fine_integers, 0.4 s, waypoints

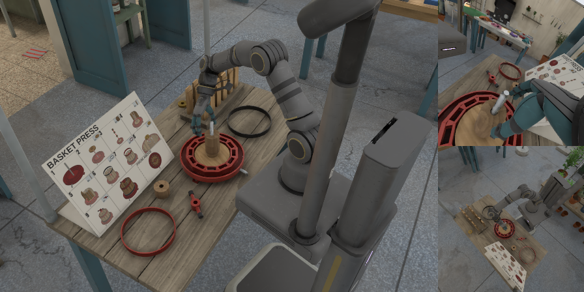R 441 36 171, -31 -3 -95, -3 100 -2, 69, tips 13 -1 104, 18 80 106, 4 80 106. Base. Camera -308 763 1108, 49 -52 -70, -73 -69 0
44148,3614,17102,410,-28211,296,6861,1261,-131,10450,1773,8010,10554,365,7971,10568,0,0,0

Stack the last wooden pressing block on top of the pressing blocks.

44890,18186,12518,470,-30285,166,7101,1256,-311,10446,1774,8169,10552,369,8161,10567,-3,3,-1
